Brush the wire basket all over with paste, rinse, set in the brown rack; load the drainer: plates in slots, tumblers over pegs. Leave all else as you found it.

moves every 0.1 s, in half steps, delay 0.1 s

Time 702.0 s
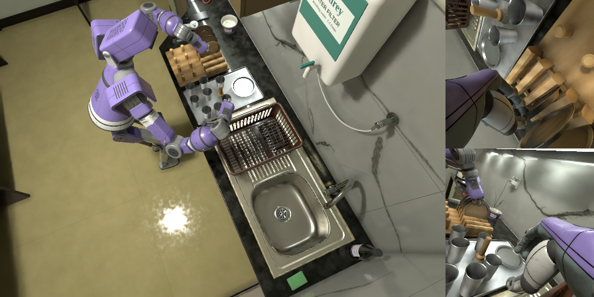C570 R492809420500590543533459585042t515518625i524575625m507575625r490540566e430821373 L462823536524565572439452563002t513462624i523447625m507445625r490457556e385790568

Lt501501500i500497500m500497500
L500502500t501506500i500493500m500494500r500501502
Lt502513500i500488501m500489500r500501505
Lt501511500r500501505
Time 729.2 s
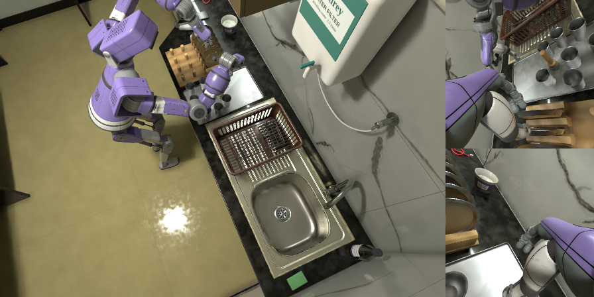C570 R507820493500600501552499585068t515505625i524588625m507589625r490540566e456807420 L464799522502598519421490560027t515474625i523432626m507432626r490460566e382742567

R495516527498504500500 L499486510484492500500
L500492504492496501500
R500502502
hold
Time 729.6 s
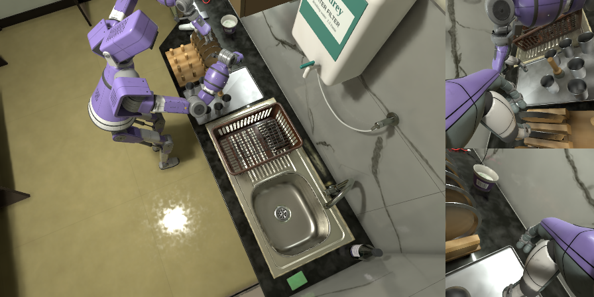C570 R506822497500600500554500584068t515505625i524588625m507589625r490540566e455807423 L463797523500599511419494558027t515474625i523432626m507432626r490460566e380744569

hold
B499500500
B490500500
B475500500
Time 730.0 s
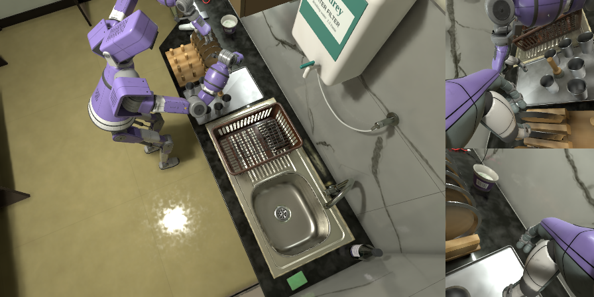C570 R506823497500600500554500584068t515505625i524588625m507589625r490540566e454807422 L463797523500599511419494558027t515474625i523432626m507432626r490460566e379744568

B461501500
B455501500
R494494499500500498500 B460500500
R502502502 B473500500
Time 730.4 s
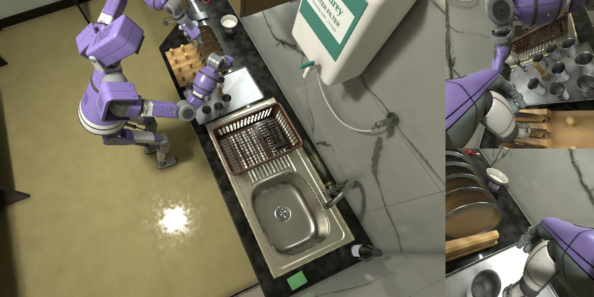C570 R488821489501600500554500584068t515505625i524588625m507589625r490540566e438807416 L445796516501599511419494558027t515474625i523432626m507432626r490459566e363744562

hold
hold
hold
hold
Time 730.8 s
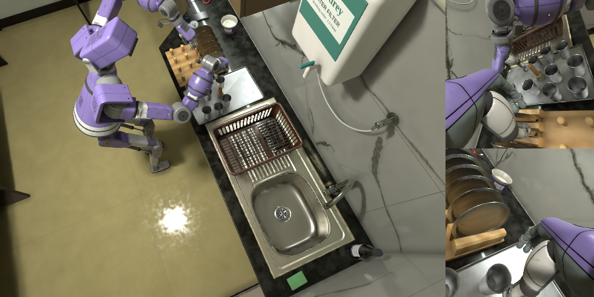C570 R487823489500600500554500584068t515505625i524588625m507589625r490540566e436807415 L444797515500599511419494558027t515474625i523432626m507432626r490459566e360744561

hold
hold
hold
hold
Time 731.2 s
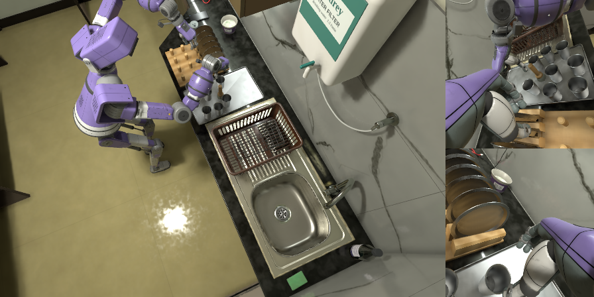C570 R487822489500600500554500584068t515505625i524588625m507589625r490540566e436807415 L444797515500599511419494558027t515474625i523432626m507432626r490459566e360744561

hold
hold
R498510498
R498522498
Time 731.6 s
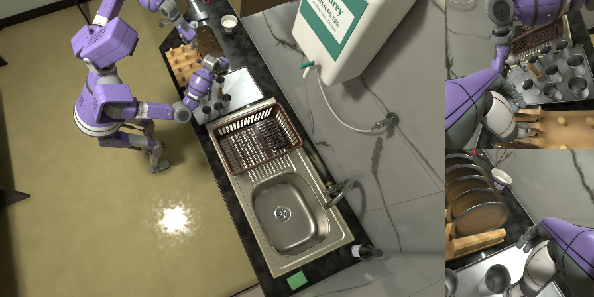C570 R487823489500600500554500584068t515505625i524588625m507589625r490540566e435808415 L444797515500599511419494558027t515474625i523432626m507432626r490459566e360744561

R496538497
R493548495
R494556497
R496556499
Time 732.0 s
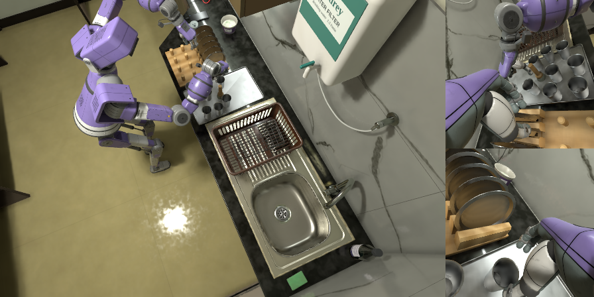C570 R485833488500600500554500584068t515505625i524588625m507589625r490540566e433813412 L444797515500599511419494558027t515474625i523432626m507432626r490459566e360744561

R498554498
R500546498
R500532500
R500520500
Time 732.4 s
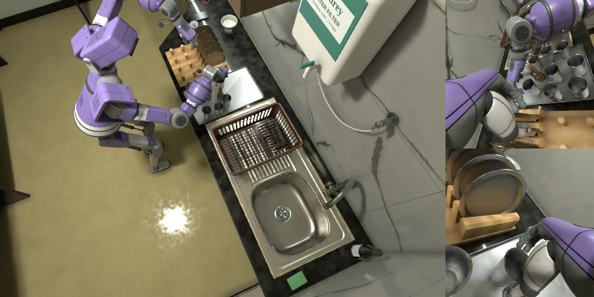C570 R485842488500600500554500584068t515505625i524588625m507589625r490540566e430816411 L444797515500599511419494558027t515474625i523432626m507432626r490459566e360744561

hold
R500502500
hold
hold
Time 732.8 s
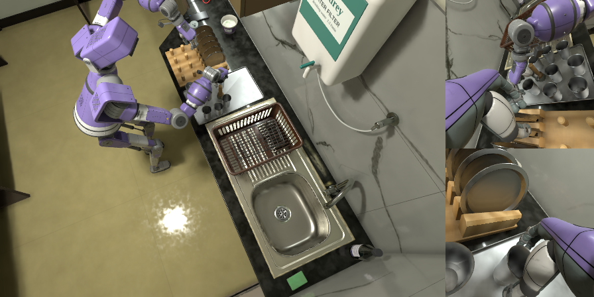C570 R485844488500600500554500584068t515505625i524588625m507589625r490540566e430817411 L444797515500599511419494558027t515474625i523432626m507432626r490459566e360744561

Rt500505500i500494500m500494500 L504502500496496500500t500505500i500495500m500496500
Rt500510500i500488500m500489500 L506504499492494499500t500511500i500490500m500490500
Rt500511500i500488500m500488500 L512506499484490498500t500516500i500485500m500485500
Rt500511500i500489500m500488500 L516506498477484497500t500515500i500486500m500486500
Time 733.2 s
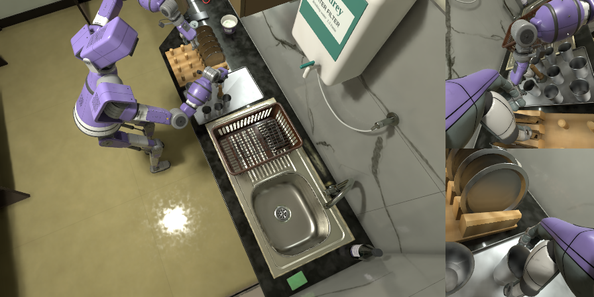C570 R485844488500600500554500584051t515513625i524578625m507579625r490540566e430817411 L445798514501600505416498555045t515483625i523423626m507423626r490459566e360745561

Rt500504500i500499500m500495500 L518506498475482497500
R500498500t500501500i499499500m500499500 L516506500473482497500
R500486500t500507499i499497500m500498499r500500499 L516508500473480497500
R500468500t501513498i499493499m500495498r500500497 L516508502473480497500
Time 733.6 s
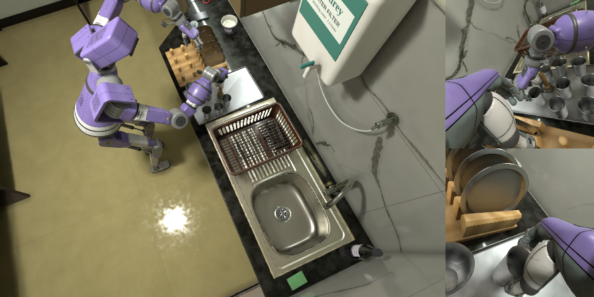C570 R485843488500600500554500584049t515513625i524577626m507577626r490540565e430817411 L449799513503599486409509542064t514493625i523414626m507414626r490459566e359750563

R500442500t501514498m499494498 L516506502473482495500
R500426500t501516498i499490499m499491498r500500497 L515504504473484495500
R500424500506502499500r500500497 L515504504471484497500e493516507
R500440498512504501500 L515504504471484497500
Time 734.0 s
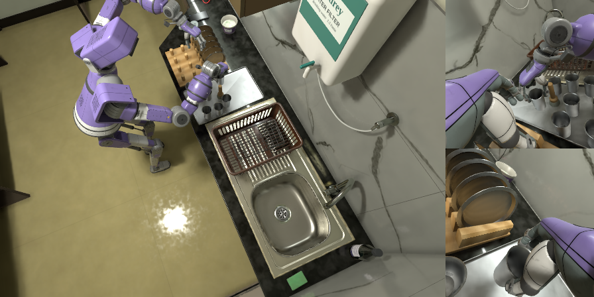C570 R485829488501600502554498584046t515514625i523576626m506576625r490540562e433812412 L453800513508594467405518527064t514493625i523414626m507414626r490459566e357754565

R499460494522506501500r500500497 L515504504471484497500
R499482494531508502500 L513504504471484497500
R499494492537510504500t500515498r500501497 L511504507471484497500
R497494492537510506500 L511502507471486497500
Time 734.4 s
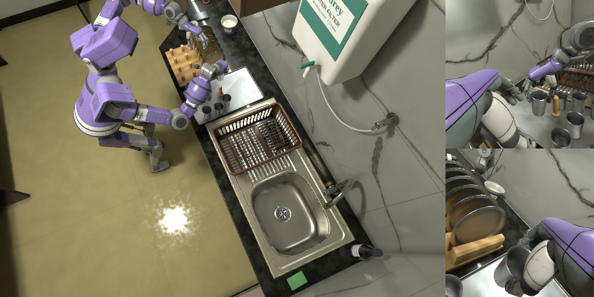C570 R485823487500598522559482579046t515514625i523576626m506575625r490541559e430816408 L456800514515585449403523511064t514493625i523414626m507414626r490459566e356760567

R497496492537510508500 L511502507472486499500
R497496492535508510500r500501498 L511502505472486499500
R497494490536506512500 L511502505469488498500
R497494490534506514500 L510504503469488498500
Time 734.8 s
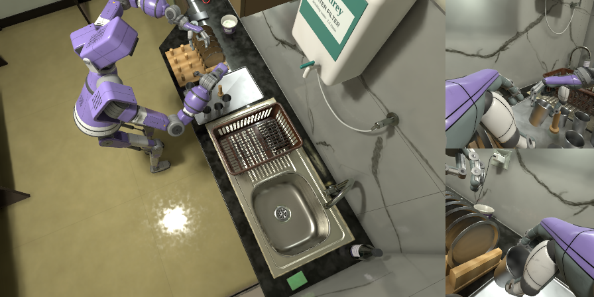C570 R484821486496588548565466568046t515514625i523576626m506575625r490542556e424824403 L458800514521572434403525496064t515493625i523414626m507414626r490459566e354766568

R497494490534506516500 L510504503470488500500
R497494490532506518500 L508502503470490500500
R495494489531504520500 L509502505470490500500
R495492491531502522500 L508502503470490500500
